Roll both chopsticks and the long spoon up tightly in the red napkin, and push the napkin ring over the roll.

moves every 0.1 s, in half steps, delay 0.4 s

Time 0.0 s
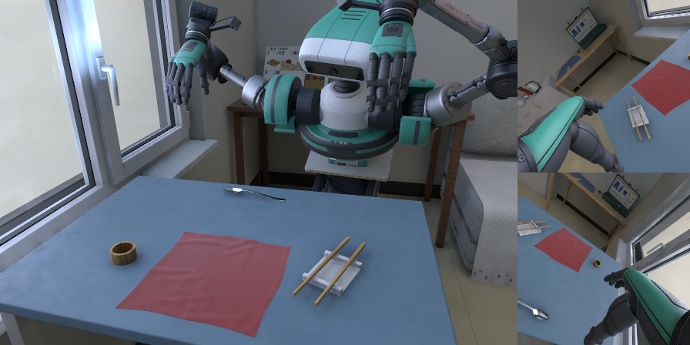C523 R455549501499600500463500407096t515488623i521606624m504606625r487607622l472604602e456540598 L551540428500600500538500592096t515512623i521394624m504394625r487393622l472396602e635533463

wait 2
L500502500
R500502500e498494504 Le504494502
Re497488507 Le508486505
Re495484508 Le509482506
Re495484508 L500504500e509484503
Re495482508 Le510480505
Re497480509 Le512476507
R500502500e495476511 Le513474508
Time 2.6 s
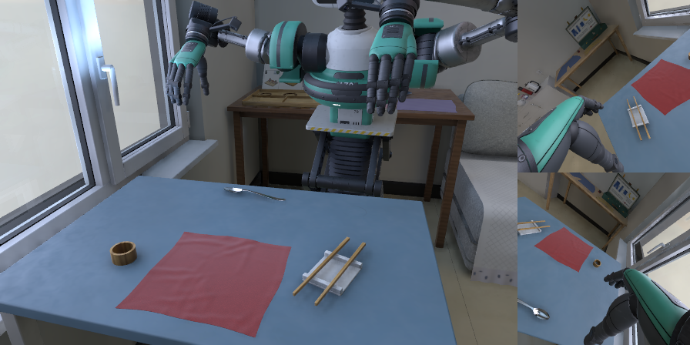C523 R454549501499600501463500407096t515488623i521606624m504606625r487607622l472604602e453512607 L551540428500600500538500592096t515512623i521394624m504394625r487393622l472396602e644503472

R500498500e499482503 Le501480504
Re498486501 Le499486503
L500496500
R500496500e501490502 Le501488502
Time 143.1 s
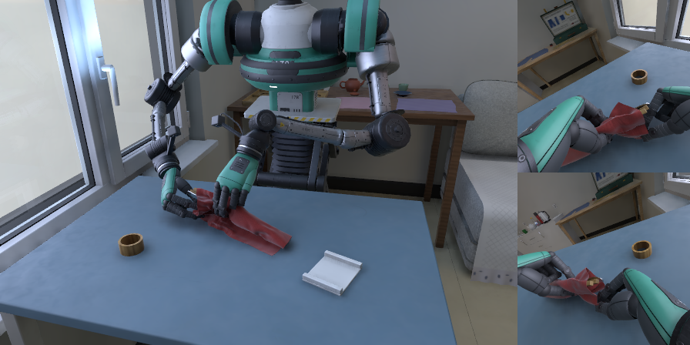C523 R458613458581553475460518410000t515539626i524548625m507551627r490541557l479540552e415564573 L473605447475596510536500593000t515464624i524449626m505451627r490457556l478458550e577575485

R490482474
R493482477r500501499
R497478482
R501474485
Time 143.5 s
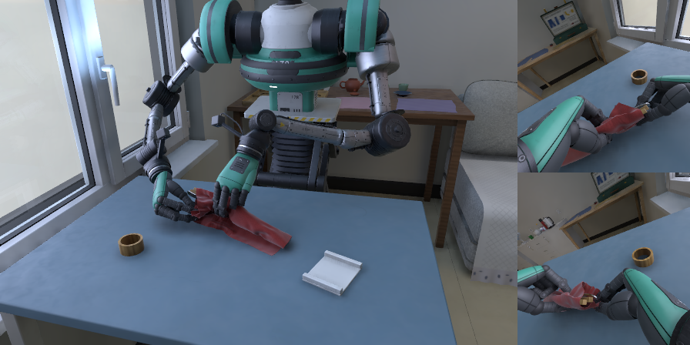C523 R455610452583550474461518410000t515539626i524548625m507551627r490542557l478541551e415565568 L473605447475596510536500593000t515464624i524449626m505451627r490457556l478458550e577575485

R507470489
R509468490
R508470493
R506476493
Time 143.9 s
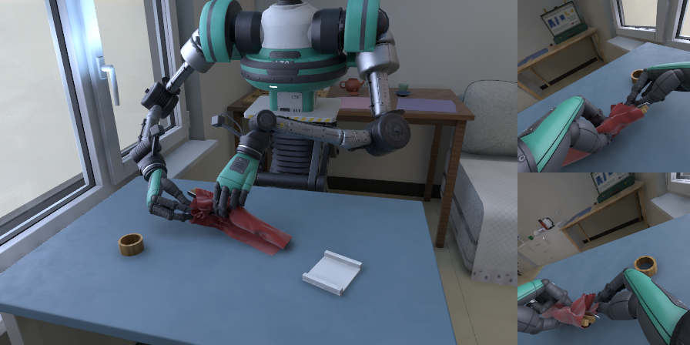C523 R454606447583550474461518410000t515539626i524548625m507551627r490543556l478542551e414565565 L473605447475596510536500593000t515464624i524449626m505451627r490457556l478458550e577575485

hold
hold
hold
hold
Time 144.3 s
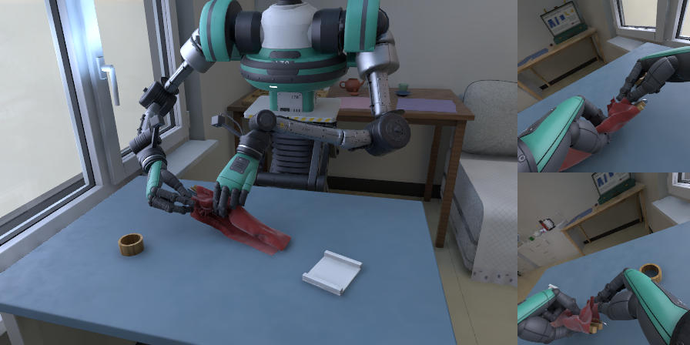C523 R455600445583550474461518410000t515539626i524548625m507551627r490543556l478542551e414565564 L473605447475596510536500593000t515464624i524450625m505451627r490457556l478458550e577575485

hold
hold
hold
hold
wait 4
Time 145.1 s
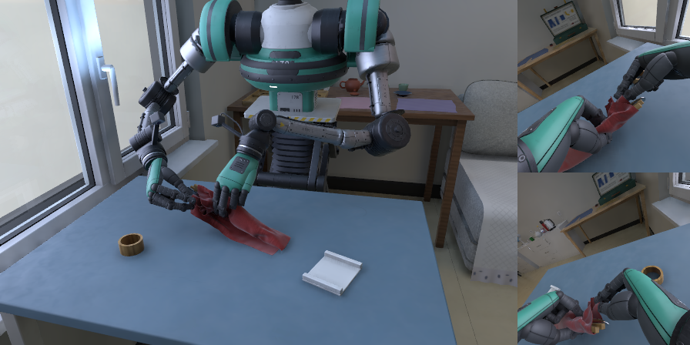C523 R456599445583550474461518410000t514539626i524548625m507551627r490543556l478542551e414565563 L473605447475596510536500593000t515464624i524450625m505451627r490457556l478458550e577575485

R500498500
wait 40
R501498502
R505490502
R512480504
R515476505
R515478507
R515480511
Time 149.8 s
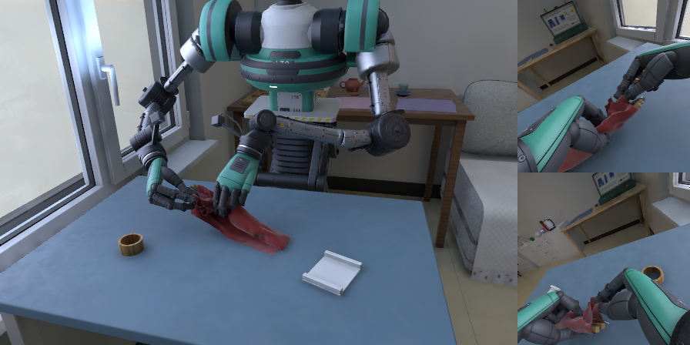C523 R456599445583550474461518410000t514539626i524548625m507551627r490543556l478542551e413564564 L473605447475596510536500593000t515464624i524450625m505451627r490457556l478458550e577575485

R516482515
R517486517
R515488516
R510492509
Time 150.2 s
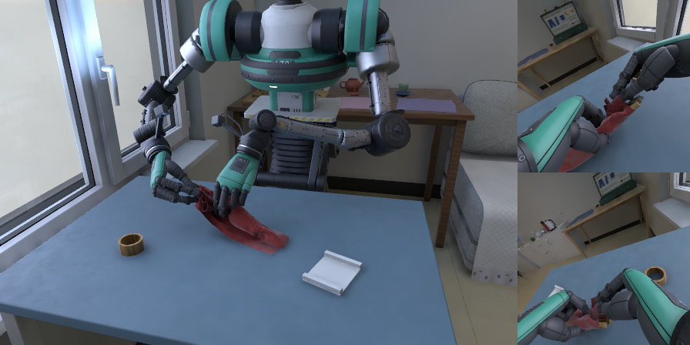C523 R459594446582550474460518410000t514539626i524548625m507551627r490543556l478542551e413564565 L473605447474596510536500593000t515464624i524450625m505451626r490457556l478458550e577575485

hold
hold
R500498500
hold
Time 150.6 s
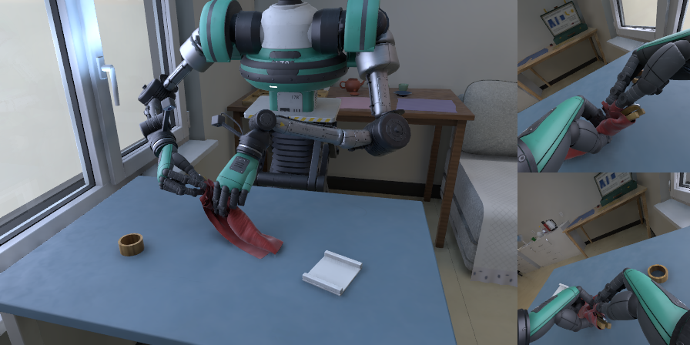C523 R462592449582550474460518410000t514539626i524548625m507551627r490543556l478542551e413563567 L473605447474596510536500593000t515464624i524450625m505451626r490457556l478458550e577575485

hold
hold
hold
hold
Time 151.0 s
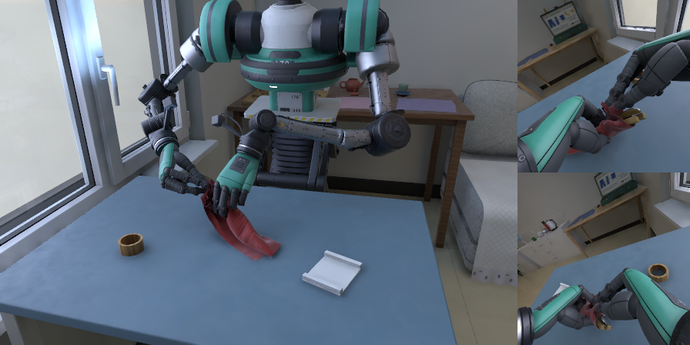C523 R462591449582550474460518410000t514539626i524548625m507551627r490543556l478542551e413563567 L473605447474596510536500593000t515464624i524450625m505451626r490457556l478458550e577575485

hold
hold
hold
hold
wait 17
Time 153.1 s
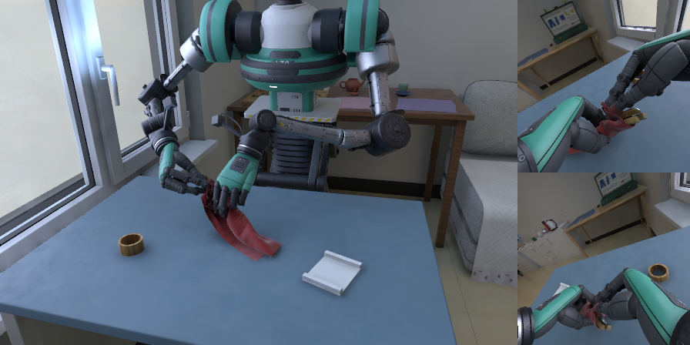C523 R462591449582550474460518410000t514539626i524548625m507551627r490543556l478542551e413563567 L473605447475596510536500593000t515464624i524450625m505451626r490457556l478458550e577575485

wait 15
R493512498 L498506501499500496500
R487526494 L496510501496500491500
R485532493 L494512502496500489500
R485532493 L494510502496500491500
R487532494 L496512501496500491500
R490532495 L496512501496500491500
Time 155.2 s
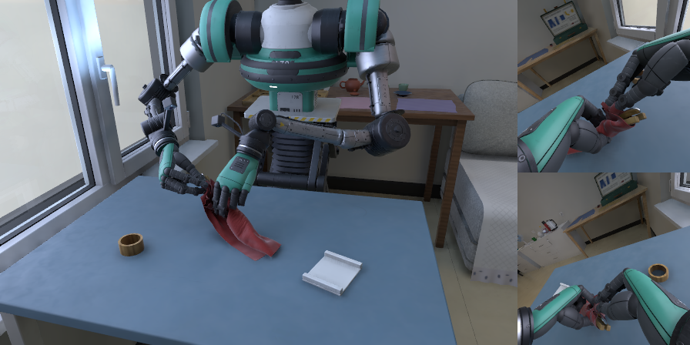C523 R462593449582550474460518410000t514539626i524548625m507551627r490543556l478542551e413563567 L473606447477597510536499593000t515464624i524450625m505451626r490457556l478458550e575575485

R490532497 L495514504496500489500
R492532501 L495514504495500487500
R494530502 L496516501495500487500
R495530504 L494516502493500488500
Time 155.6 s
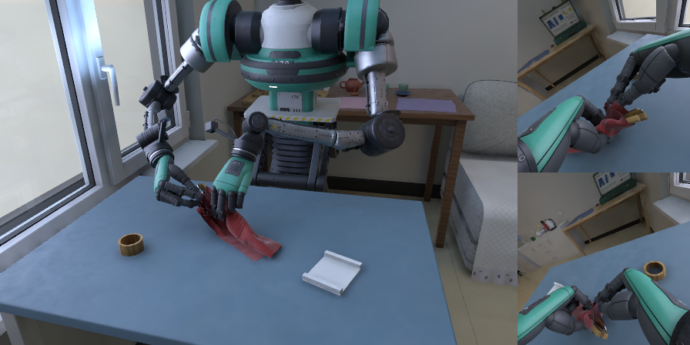C523 R459600447583550474461518410000t514539626i524548625m507551627r490543556l478542551e414565566 L472609448484598507536499593000t515464624i524450625m505451626r490457556l478458550e572575484

R495530504 L494518502495500487500
R495528504 L496516501496500489500
R498518501 L499510503497500493500
R500506500
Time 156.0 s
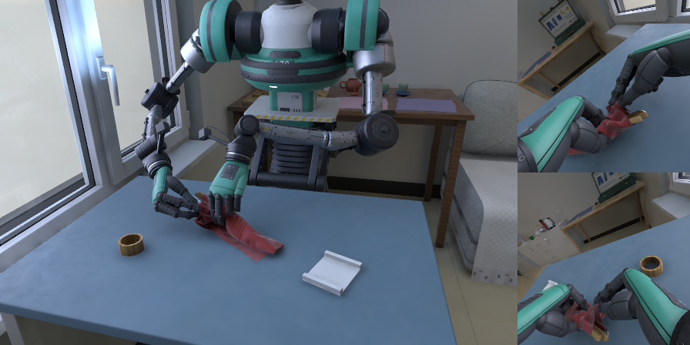C523 R457607447583550474461518410000t514539626i524548625m507551627r490543556l478542551e415566565 L472612448494600503536499593000t515464624i524450625m505451626r490457556l478458550e567575484

hold
hold
hold
hold
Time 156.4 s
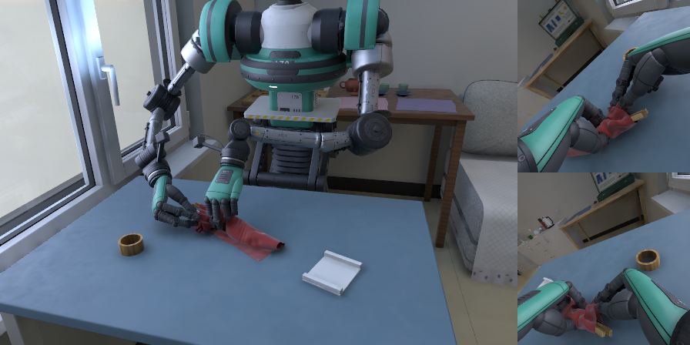C523 R456612448583550474461518410000t514539626i524548625m507551627r490543556l478542551e417568565 L471615448501600501536499593000t515464624i524450625m505451626r490457556l478458550e565574484

hold
hold
hold
hold
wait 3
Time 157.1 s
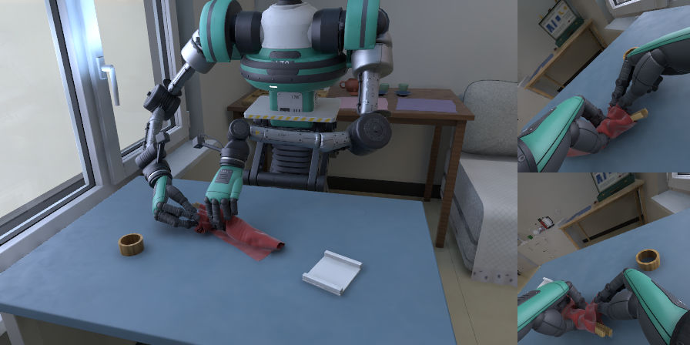C523 R456612448583550474461518410000t514539626i524548625m507551627r490543556l478542551e417567565 L471615448500600501536499593000t515464624i524450625m505451626r490457556l478458550e565574484

hold
hold
hold
hold
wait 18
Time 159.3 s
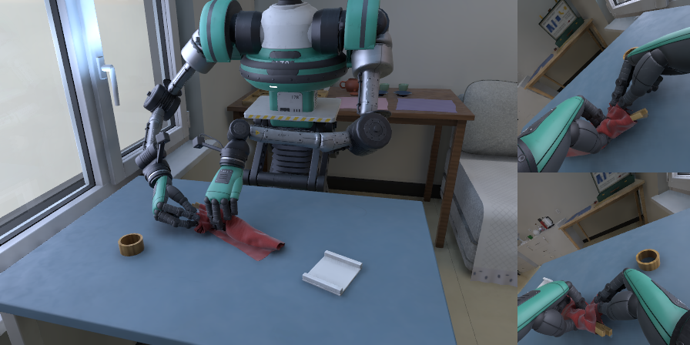C523 R456612448583550474461518410000t514539626i524548625m507551627r490543556l478542551e417567565 L471615448500600501536499593000t515464624i524450625m505451626r490457556l478458550e565574484

hold
hold
hold
hold
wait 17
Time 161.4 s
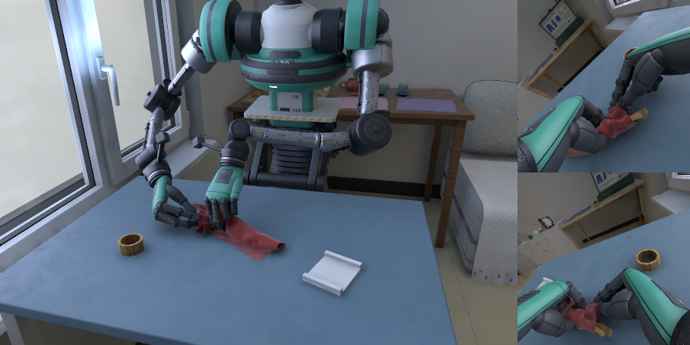C523 R456612448583550474461518410000t514539626i524548625m507551627r490543556l478542551e417567565 L471615448500600501536499593000t515464624i524450625m505451626r490457556l478458550e565574484

hold
hold
hold
hold
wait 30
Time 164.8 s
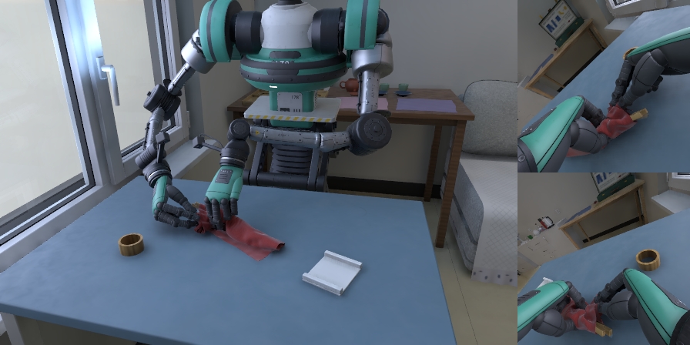C523 R456612448583550474461518410000t514539626i524548625m507551627r490543556l478542551e417567565 L471615448500600501536499593000t515464624i524450625m505451626r490457556l478458550e565574484

hold
hold
hold
hold
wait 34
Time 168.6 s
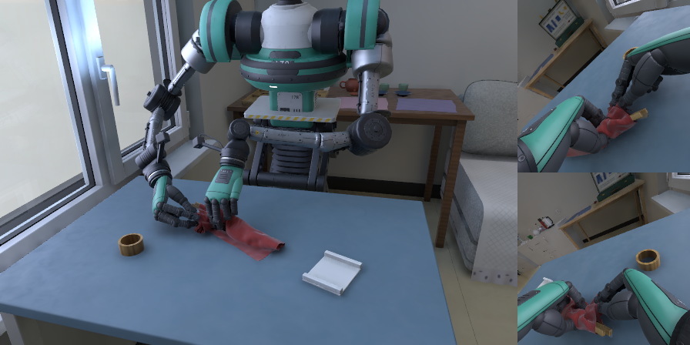C523 R456612448583550474461518410000t514539626i524548625m507551627r490543556l478542551e417567565 L471615448500600501536499593000t515464624i524450625m505451626r490457556l478458550e565574484

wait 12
Lt501488496i498505498m500506496r500500501l500500501
Lt501493498i499500499m501500498r500501502l501502502
Lt500498500i499495500m501493499r500501505l501502504
Lt500501500i500493500m500492499r500502505l500502505
Li500494500m500492499r500501504l500501504
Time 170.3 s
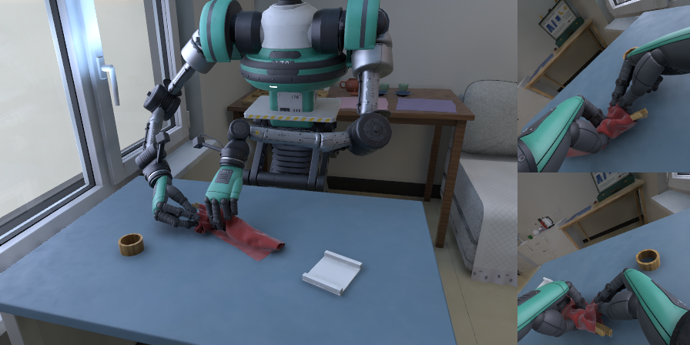C523 R456612448583550474461518410000t514539626i524548625m507551627r490543556l478542551e417567565 L471615448500600501536499593000t515464624i524450625m505451626r490457556l478458550e565574484

hold
Li500499500m500499500r500500502l500500502
Lr500500502
Lt500503500i500497500m500498500
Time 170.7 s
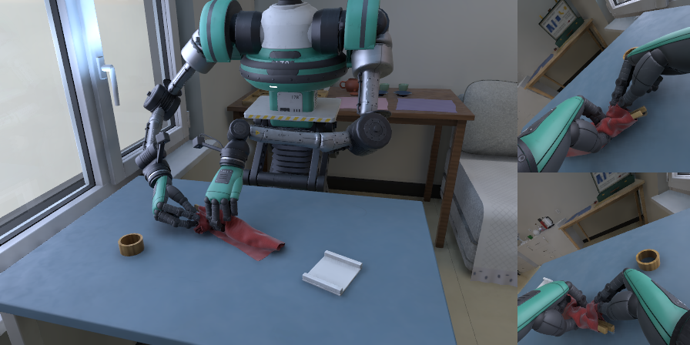C523 R456612448583550474461518410000t514539626i524548625m507551627r490543556l478542551e417567565 L471615448500600501536499593004t515463624i524444625m506444625r490459561l478461555e565575484

Lm500497500r500500502l501500502
L500498500
hold
Lt500504500i500496500m500496500r500501501l500500501
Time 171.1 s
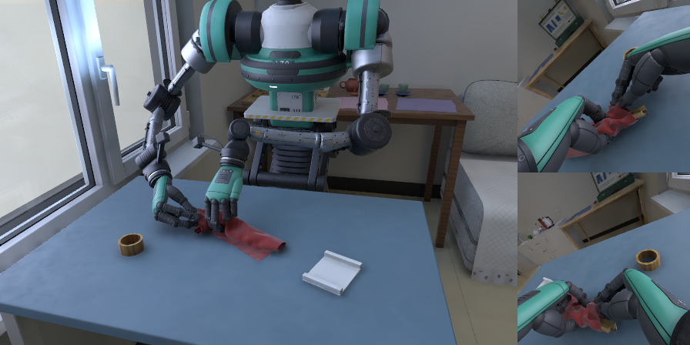C523 R456612448583550474461518410000t514539626i524548625m507551627r490543556l478542551e417567565 L471615448500600501536499593007t515464624i524442625m506442625r490459563l478461557e565575484

hold
hold
hold
L500498500501500504500t500504500i500496500m500496500
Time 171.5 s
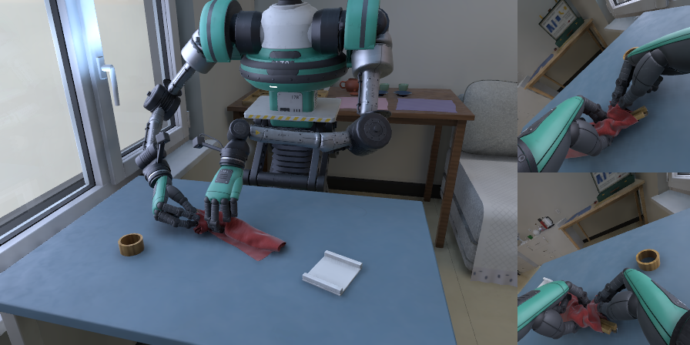C523 R456612448583550474461518410000t514539626i524548625m507551627r490543556l478542551e417567565 L471615448500600501536499593014t515467624i524439625m506438625r490459565l479461559e565574484

L501498502503500507500
L503498501504500511500t500505500i500495500m500496500e519500499
L504498500505500513500t500506500i500495500m500495500
L504496500505500513500
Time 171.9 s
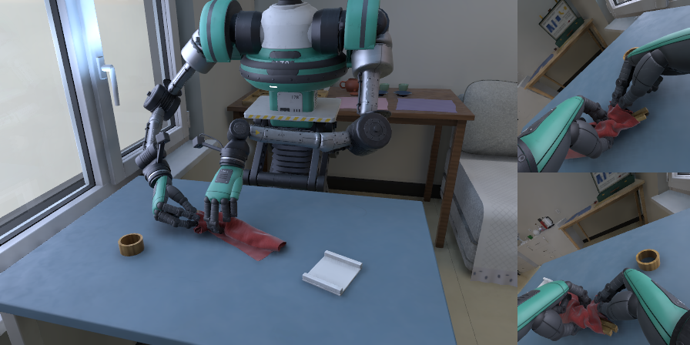C523 R456612448583550474461518410000t514539626i524548625m507551627r490543556l478542551e417567565 L471615448500600501536499593021t515471624i524435625m506435625r490460566l479461560e565575484

L505496502505500513500t500507500i500494500m500493500
L503496503505500513500t501504500i500496500m500497500
L503498501505500513500t501508500i500492500m500493500
L503500501504500509500
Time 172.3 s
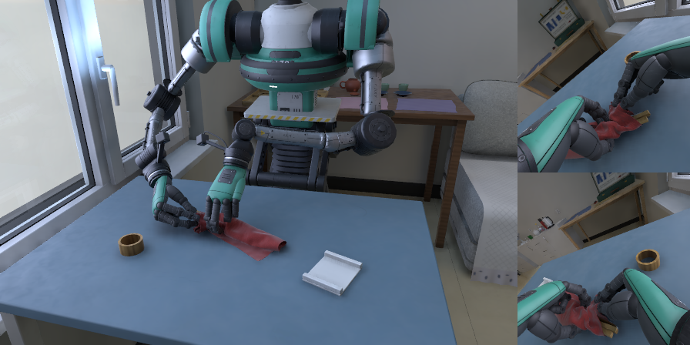C523 R456612448583550474461518410000t514539626i524548625m507551627r490543556l478542551e417567565 L471614449492600504536500593033t514477624i524429625m506429625r490460566l479461560e569575484

L501498502502500506500i500496500
hold
hold
hold
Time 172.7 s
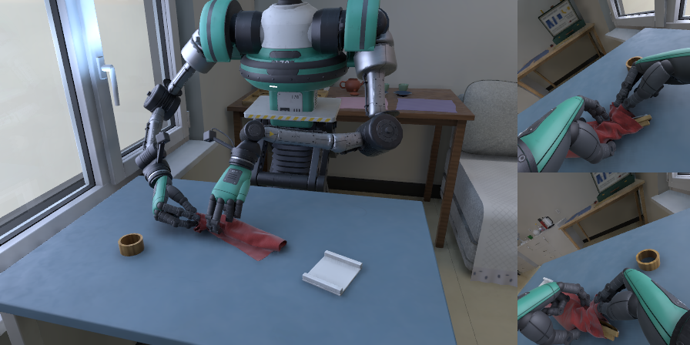C523 R456612448583550474461518410000t514539626i524548625m507551627r490543556l478542551e417567565 L472614449482598507536500593046t515484624i524422625m506423625r490460566l479461560e573576486

R501498504 L499500498t500502500i500497500m500497500
R502496506 Li500498500
R503494507 L499500498t500505500i500495500m500495500
R503494507 Lt500502500i500498500m500498500
R502494506 Lt500506500i500494500m500495500
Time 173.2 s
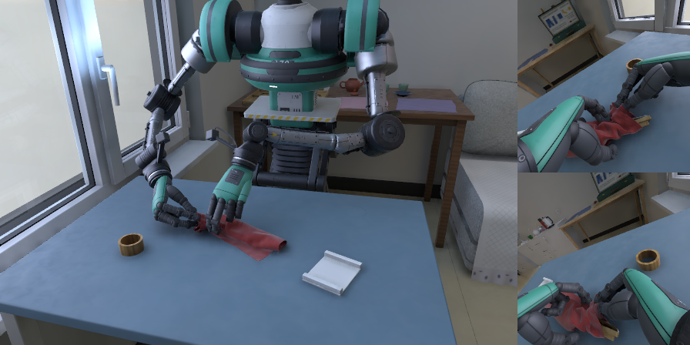C523 R456612448583550474461518410000t514539626i524548625m507551627r490543556l478542551e417567566 L471614449481598508536500593052t515487624i524420625m506420625r490460566l479461560e574576486

R504494505 L499498498t500502500i500498500m500498500
R505494507 Lt500506500i500494500m500494500
R503496507 L497500499t500502500i500498500m500498500
L495502504499504498500t500506500i500495500m500495500
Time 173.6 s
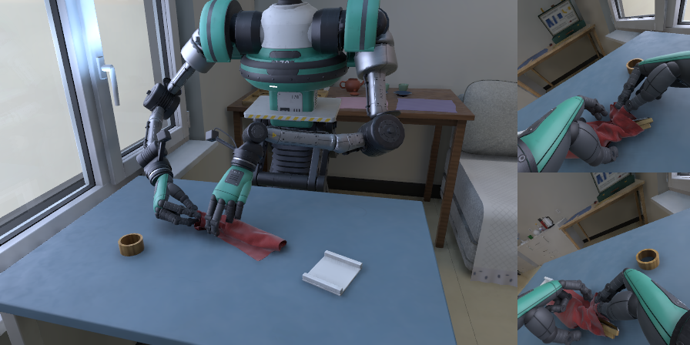C523 R457611450583550474461518410000t514539626i524548625m507551627r490543556l478542551e416566567 L471614449481598508536500593060t515491624i524416625m506416625r490460566l479461560e573576486

L493502509498508494500t500502500i500498500m500498500
R500498500 L491502510498510494500t500505500i500495500m500495500
L490502508498510494500t500502500i500498500m500497500
L491504510498510494500t500504500i500496500m500496500
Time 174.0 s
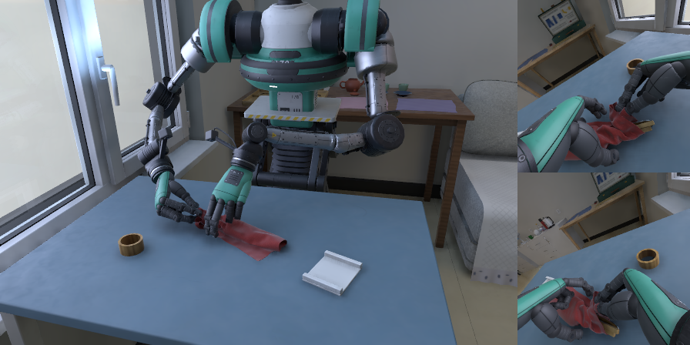C523 R457610451583550474461518410000t514539626i524548625m507551627r490543556l478542551e415566568 L471614449481598508536500593069t515495624i524411625m507411625r490460566l479461560e573576486

L493504509498510494500t500503500
L496502506
hold
hold
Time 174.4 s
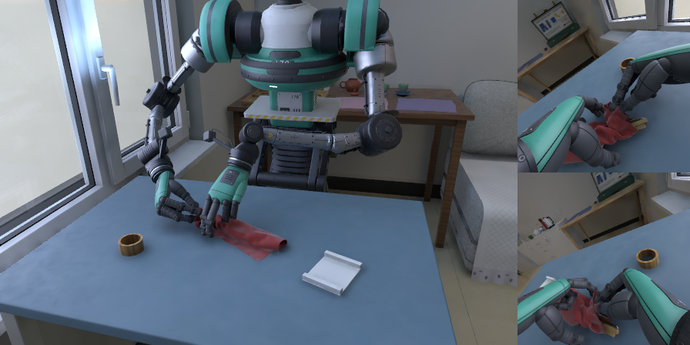C523 R457610451583550474461518410000t514539626i524548625m507551627r490543556l478542551e415566568 L469614451486599507543499590078t515500624i524407626m507406625r490460566l479461560e571575485

Lt500497500i500502500m500502500
L499498503t500496500l500500499
Lt500498500m500502500l501500500
L499500503t500495500i500504500m500505500
L499500503i500504500m500505500
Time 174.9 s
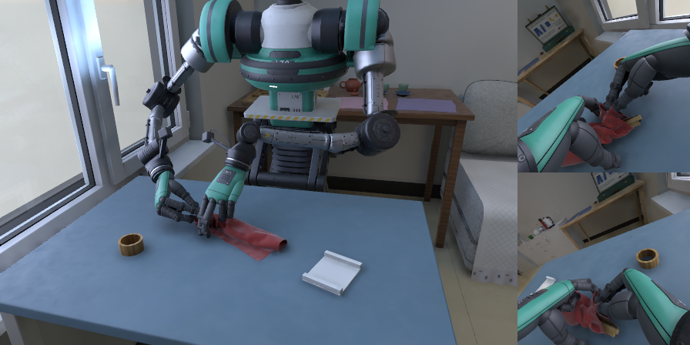C523 R457610451583550474461518410000t514539626i524548625m507551627r490543556l478542551e415566568 L468615452488599507546499589082t515502624i524405626m507405625r490460566l479461560e570575485

L500500504t500496500i500504500m500505500
Lt500496500i500504500m500505500
Lt500496500i500504500
Lt500496500i500502500m500502500l500500499
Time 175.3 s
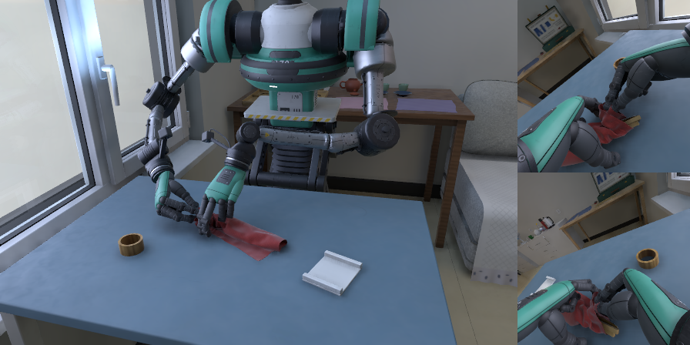C523 R457610451583550474461518410000t514539626i524548625m507551627r490543556l478542551e415566568 L468615452488599507546499589072t515497625i524409626m507410625r490460566l479461560e570575485

L501498502t500499500i500501500m500502500l499500500
Lm500501500
Lt500496500i500503500m500503500
Lt500499500i500502500l501500500
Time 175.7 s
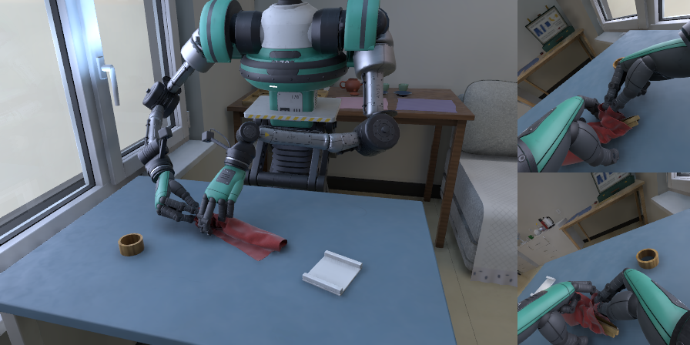C523 R457610451583550474461518410000t514539626i524548625m507551627r490543556l478542551e415566568 L468615453488599507546499589063t515492624i524413625m507414625r490460566l479461559e570575485

Lt500499500i500501500m500501500l501500500
L500500500t500495500i500503500m500503500r500500499l501500499
Lt500499500i500501500m500501500r500500501l500499500
Lt500495500i500503500m500503500r500500499l500500499
Lt500499500r500500501l500500501
L501500502i500501500m500501500
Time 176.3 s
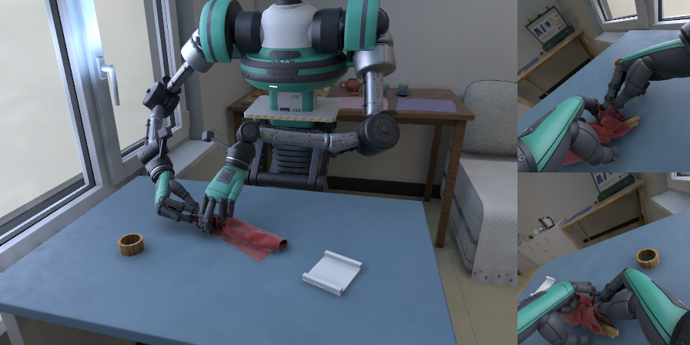C523 R457610451583550474461518410000t514539626i524548625m507551627r490543556l478542551e415566568 L468615453488599507546499589059t515490625i524415625m506417625r490460566l479461559e570575485

Lt500494500i500503500m500503500r500500499l500500499
Lt500499500i500501500m500501500r499500500l501500500
Lt500495500i500503500m500503500r500500499l500500499
Lt499499500r500500501l500500501
L501498502i500501500m500501500
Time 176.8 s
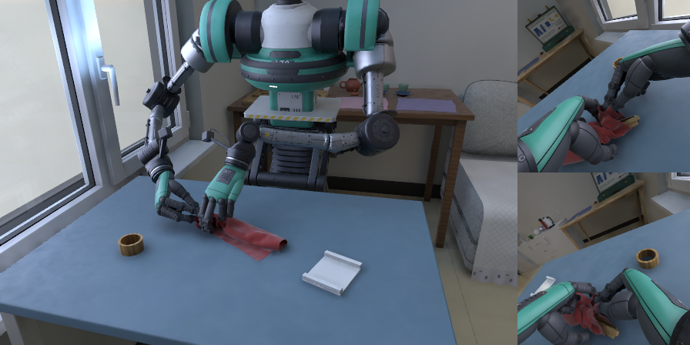C523 R457610451583550474461518410000t514539626i524548625m507551627r490543556l478542551e415566568 L468615453488599507546499589052t515486625i524418626m506420625r490460566l479461560e570575485

Lt500494499i500503499m500503499r500500499l500500499
Lt500500499i500501500m500501500r499500500l501500500
Lt500496500i500503500m500503500r500500499l500500499
Lt500500501r500500501l500500501
